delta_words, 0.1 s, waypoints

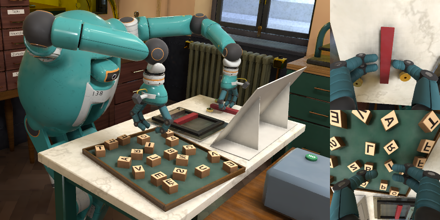R -14 438 1011, 0 100 0, -83 0 55, 28, tips 0 -23 130, 12 22 131, -12 22 131. L 282 511 1453, 0 100 1, -58 1 -82, 28, tips 0 23 129, 12 -22 130, -12 -22 130. Base. Camera 523, 2 34 94, 100 -6 0

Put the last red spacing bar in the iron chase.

R right 1 tipaway 0 open 1t500500500i500501500m500500500 L up 1 close 2t500497500i500502500m500502500 B500500500
